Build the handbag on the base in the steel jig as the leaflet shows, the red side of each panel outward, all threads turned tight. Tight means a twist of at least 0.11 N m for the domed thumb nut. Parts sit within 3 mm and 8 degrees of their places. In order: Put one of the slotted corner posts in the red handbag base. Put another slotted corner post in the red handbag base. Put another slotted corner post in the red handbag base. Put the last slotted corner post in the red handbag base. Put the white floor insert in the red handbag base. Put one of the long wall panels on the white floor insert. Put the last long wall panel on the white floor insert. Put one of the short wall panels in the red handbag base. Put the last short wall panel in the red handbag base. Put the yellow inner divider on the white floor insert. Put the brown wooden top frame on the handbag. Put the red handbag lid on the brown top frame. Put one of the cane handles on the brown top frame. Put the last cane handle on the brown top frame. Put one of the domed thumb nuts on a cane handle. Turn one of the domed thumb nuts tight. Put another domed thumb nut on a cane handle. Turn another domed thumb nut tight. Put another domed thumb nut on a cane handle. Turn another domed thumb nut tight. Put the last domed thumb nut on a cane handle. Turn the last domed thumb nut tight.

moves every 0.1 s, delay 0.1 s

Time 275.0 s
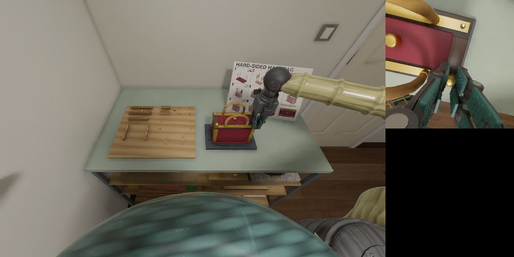C551 R575640370499600501599501485013e674575301 E490551

R499499500499551501500
R500499500500551501500
R500499500500551500500
R500499500500551500500
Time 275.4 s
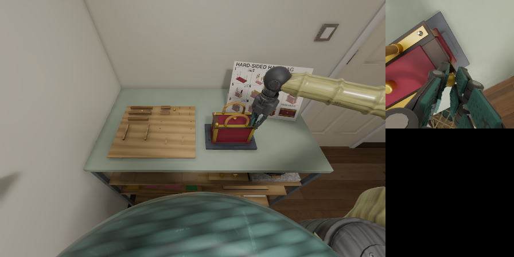C551 R575640370499600501560502420013e674574301 E490551

R499499500500550500500
R499500500500550500500e500503501
R499500500500551500500
R500500500499551501500
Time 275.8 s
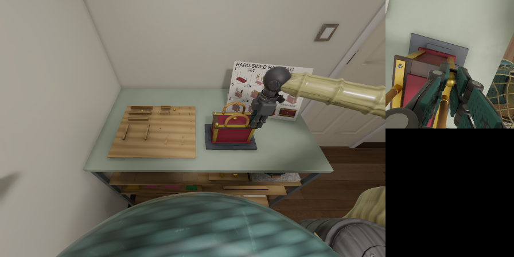C551 R575640370499600501488501401013e673575301 E490551

R500500500499550501500
R499500499500551500500
R499500499500551500500
R499500500500540500500
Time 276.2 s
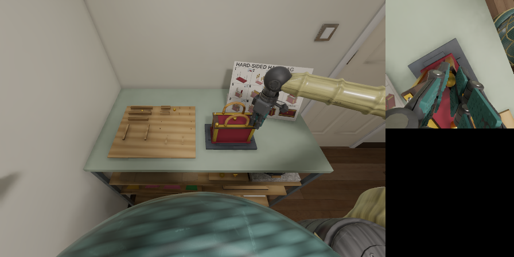C551 R575640370499600501422499438013e674574301 E490551

R499499500500498500500
hold
hold
hold
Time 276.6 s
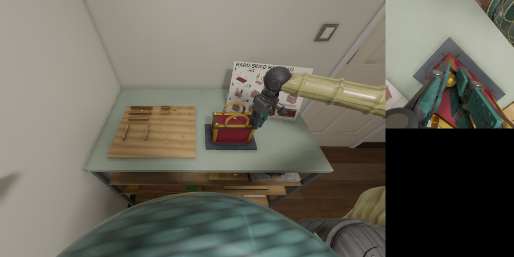C551 R575640370499600501412499453013e674574301 E490551

hold
R499499500500511500500
R499499500500523500500
R499499500500528500500
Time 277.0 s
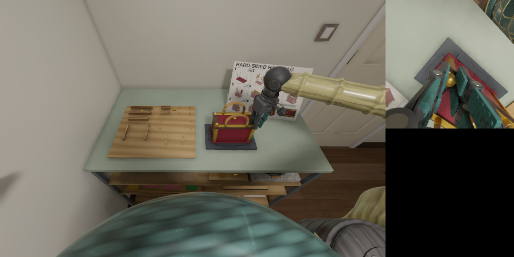C551 R575640370499600501407499462014e673574301 E490551

R499500500500498500500
hold
hold
hold
